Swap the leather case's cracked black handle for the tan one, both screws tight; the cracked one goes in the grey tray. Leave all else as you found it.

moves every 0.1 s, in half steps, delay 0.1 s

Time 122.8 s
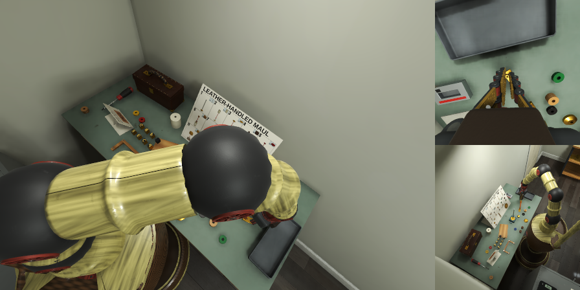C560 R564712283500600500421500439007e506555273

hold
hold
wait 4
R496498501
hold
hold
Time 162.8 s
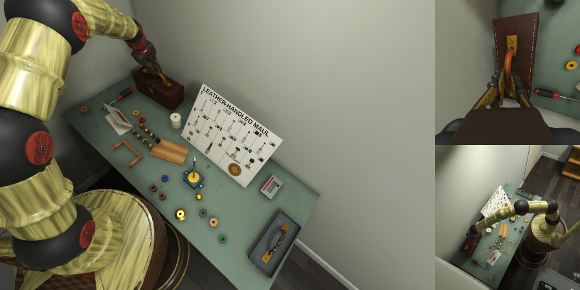C560 R443678454514593535449537422013e432558339

hold
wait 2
R501498499
R501502499501500501500
R501504499
R501504499
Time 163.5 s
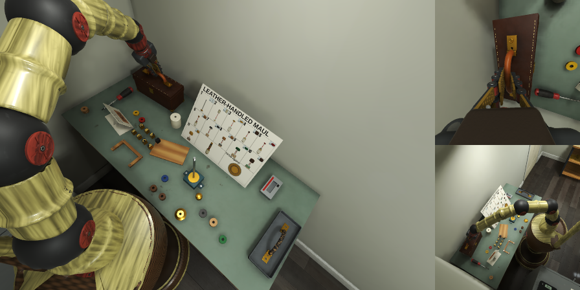C560 R443679454513593535449537423013e432558339

R501504499500502500500
R501506499
R501506499
R500502497
R500502497
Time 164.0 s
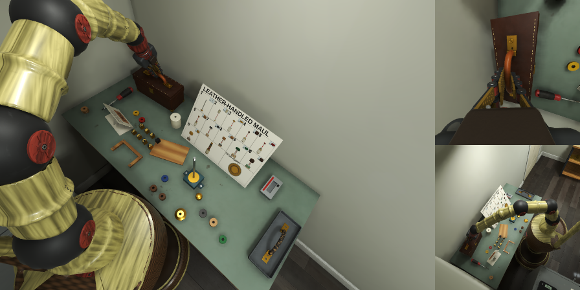C560 R443681454514593535448537423013e432559340

R500500497
hold
hold
R500500497500500500539
hold
hold
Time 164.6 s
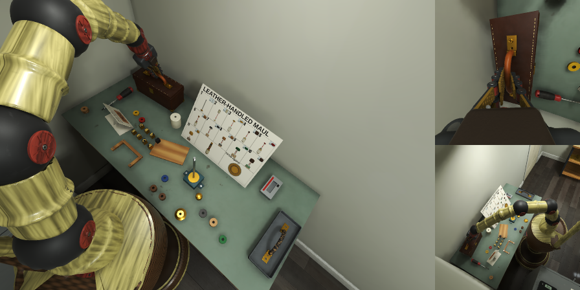C560 R443681454514592536448537423013e432560340

hold
hold
hold
R503494497
hold
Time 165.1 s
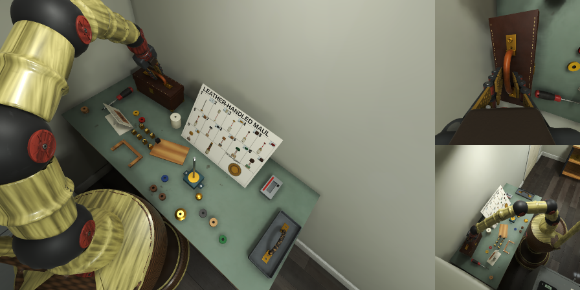C560 R443682454514593535448537423034e432560340

hold
hold
hold
hold
R501492496
R500486494
